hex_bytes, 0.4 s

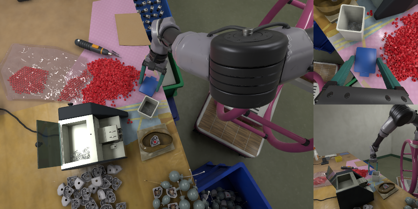R 4 739 314, -20 88 -43, -90 0 43, 69. Camera 1505, 5 96 29, 100 -5 0

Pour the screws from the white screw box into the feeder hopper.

8258067BF800800800000
